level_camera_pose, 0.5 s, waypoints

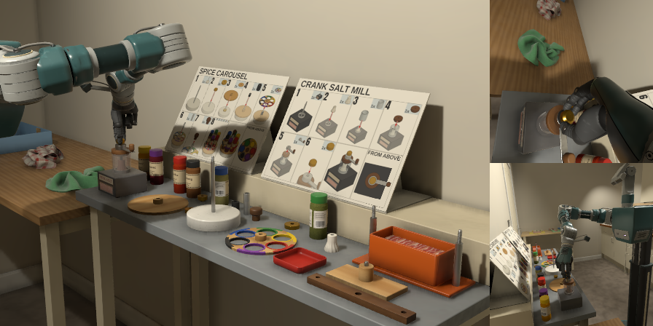R -374 404 1932, 1 100 -2, -18 2 98, 17, tips 16 27 124, 24 59 125, 5 59 124, -10 41 57, -22 41 51. Camera 569, 0 24 97, 100 0 0
R406601733501600498482502598017t500500500i500500500m500500500r500500500l500500500

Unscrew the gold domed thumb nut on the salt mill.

R406601733500600498422501562002t501520493i498489496m500493497r499502499l500501499
